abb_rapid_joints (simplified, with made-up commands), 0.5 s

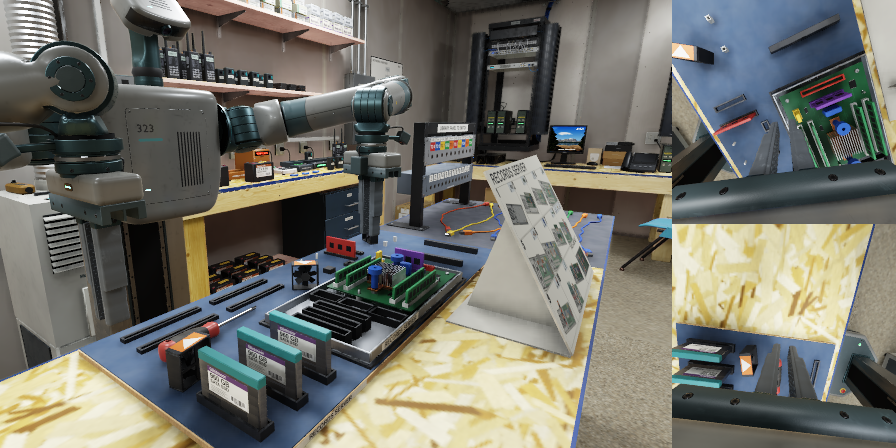R joints 87 58 -76 121 -86 101 -30, 508 -305 108, 0 0 -100, -100 -5 0, 13. L joints 109 47 -106 120 100 -82 -31, 521 224 103, 0 0 -100, 98 -20 0, 16. Torso joints 635. Camera 993 -475 325, -61 75 -24, 78 63 0
T_ROB_R: MoveAbsJ [86.9,57.8,-75.9,120.6,-85.6,100.5,-29.9], v10, fine, tool0;
T_ROB_R: g_MoveTo 13.5;
T_ROB_L: MoveAbsJ [108.6,46.6,-105.6,119.5,99.7,-82.1,-31.2], v10, fine, tool0;
T_ROB_L: g_MoveTo 16.3;
Set_torso [634.8];

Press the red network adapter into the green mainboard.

T_ROB_R: MoveAbsJ [86.9,57.8,-76.0,120.5,-85.6,100.5,-30.0], v10, fine, tool0;
T_ROB_L: MoveAbsJ [108.0,54.2,-103.2,135.3,98.4,-83.5,-75.5], v200, fine, tool0;
